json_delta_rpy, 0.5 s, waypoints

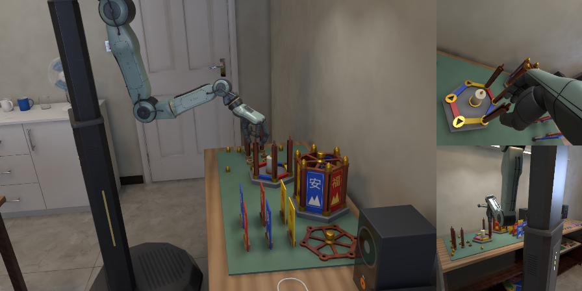R 514 -289 210, 2 -3 -100, 63 -78 3, 35, tips 19 28 149, 30 83 150, 8 83 150, -13 50 75. Base. Camera -174 -1520 774, 36 85 -38, 91 -41 -7

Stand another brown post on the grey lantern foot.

{"arm": {"position": {"x": 10.1, "y": 27.0, "z": 89.1}, "rotation": {"roll": 0.5, "pitch": 0.8, "yaw": 0.0}, "grip": 0.30, "thumb": {"thumb_x": 0.1, "thumb_y": 0.5, "thumb_z": 0.3}, "middle": {"middle_x": 0.8, "middle_y": 0.3, "middle_z": -0.1}, "ring": {"ring_x": 0.1, "ring_y": -1.7, "ring_z": 4.6}}}
